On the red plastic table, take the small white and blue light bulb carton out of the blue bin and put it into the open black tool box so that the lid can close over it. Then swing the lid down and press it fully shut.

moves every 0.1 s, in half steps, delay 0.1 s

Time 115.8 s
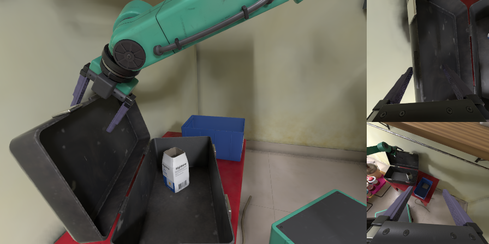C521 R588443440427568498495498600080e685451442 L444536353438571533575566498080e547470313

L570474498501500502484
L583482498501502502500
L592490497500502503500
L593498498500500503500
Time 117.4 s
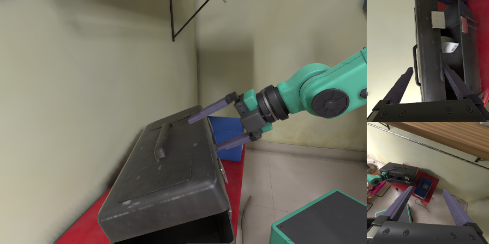C521 R588443440427568498495498600080e684451442 L506553351420550533553585498080e595472301

L519538498
L516532498
L514526499
L514522499e488506504
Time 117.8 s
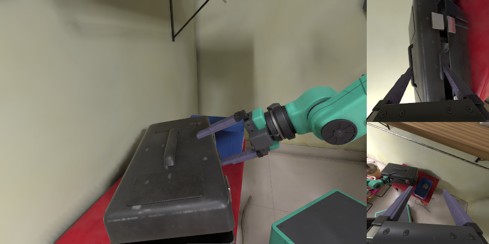C521 R588443440427568498495498600080e684451442 L510561351420550533552585498080e593474303

L514520499
L514518499
L514516499
L513516497
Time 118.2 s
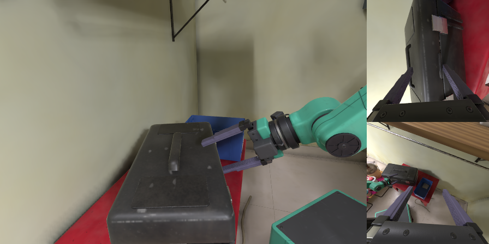C521 R588443440427568498495498600080e684451442 L512566351420550533552585498080e591476304

L512516499
L506514498
L502512499e486504501
Le487502500
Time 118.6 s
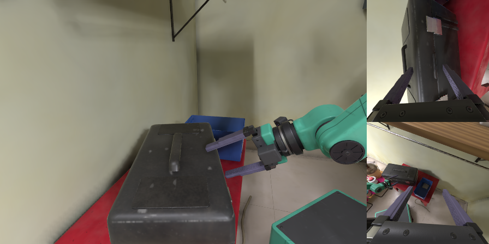C521 R588443440427568498495498600080e684451442 L514569351420550533552585498080e590477305

hold
hold
hold
L504498499
L509488498
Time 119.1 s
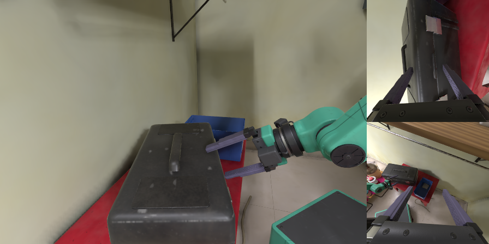C521 R588443440427568498495498600080e684451442 L514569351419549533551586498080e589477305

L514466489
L518444478
L518430465
L514428456
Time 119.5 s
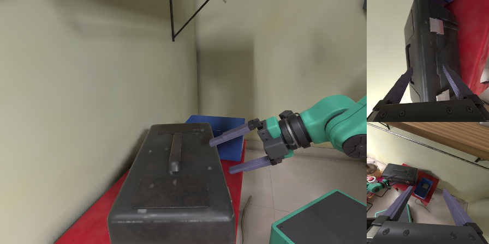C521 R588443440427568498495498600080e684451442 L517563349420550533553585498080e594473301

L509442463
L506462475
L503480488
hold
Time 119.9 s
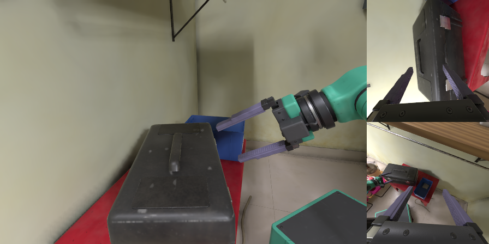C521 R588443439427568498495498600080e684451442 L519551341420551533553585498080e599462293

L499498498
hold
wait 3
L499500498
hold
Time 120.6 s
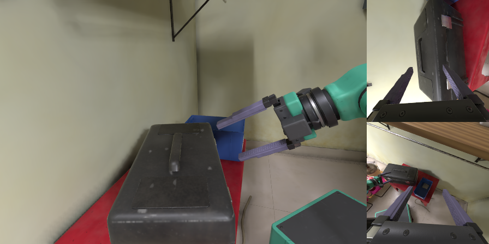C521 R588443440427568498495498600080e684451442 L519550341420550533552585498080e598461292

hold
hold
hold
hold
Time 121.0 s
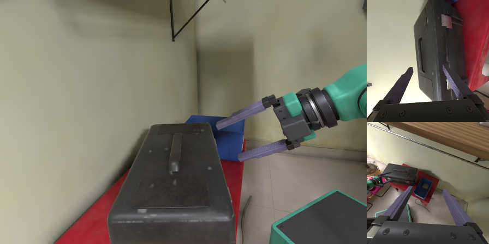C521 R588443440427568498495498600080e684451442 L519550341420550533552585498080e598461292

hold
hold
hold
hold
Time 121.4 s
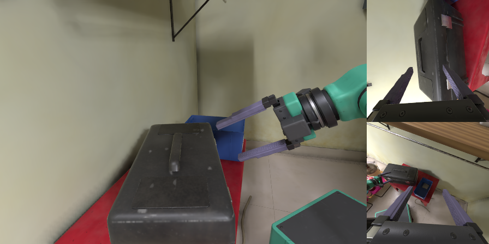C521 R588443440427568498495498600080e684451442 L519550341420550533552585498080e598461292

done
